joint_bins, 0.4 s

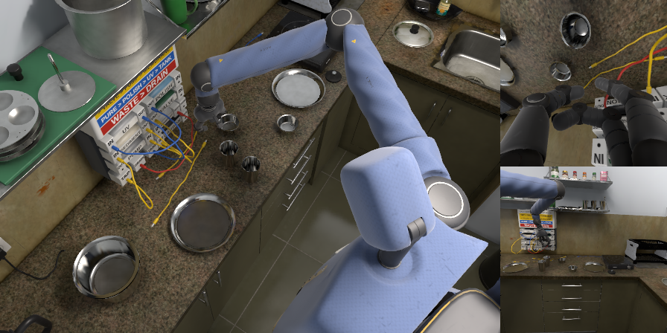R joints 101 30 -114 94 -73 -14 76, 896 -212 229, 31 -20 -93, 23 97 -13, 0, tips 0 -10 169, 15 29 179, -15 -26 119. Torso joints 862. Base. Camera 9 381 1502, 41 -37 -83, -67 -75 0

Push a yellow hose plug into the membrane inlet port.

129 128 123 131 133 122 211 0 128 128 128 128 128 128 128 128 128 129 128 128 128
